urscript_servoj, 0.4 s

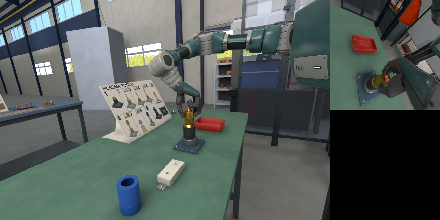R joints 97 25 -110 91 118 -103 -144, 443 -85 1002, 0 0 -100, -89 -46 0, 36, tips 15 22 124, 24 72 125, 6 73 125, -10 40 66, -21 39 59. Torso joints 757. Base. Camera 395 530 1176, 22 -94 -24, -97 -21 -6
servoj([1.6977, 0.4321, -1.9209, 1.5934, 2.0644, -1.7930, -2.5055])
rq_move(160)
set_thumb([0.015, 0.022, 0.124])
set_index([0.024, 0.072, 0.125])
set_middle([0.006, 0.073, 0.125])
set_ring([-0.010, 0.040, 0.066])
set_little([-0.021, 0.039, 0.059])
set_torso([0.757])
set_base([0.000, 0.000, 0.0000])

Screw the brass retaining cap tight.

servoj([1.6980, 0.4326, -1.9203, 1.5906, 2.0672, -1.7931, -2.5004])
rq_move(213)
set_thumb([0.019, 0.061, 0.110])
set_index([0.022, 0.049, 0.119])
set_middle([0.006, 0.052, 0.117])
set_ring([-0.010, 0.040, 0.062])
set_little([-0.021, 0.040, 0.056])
set_base([0.000, 0.000, -0.0001])
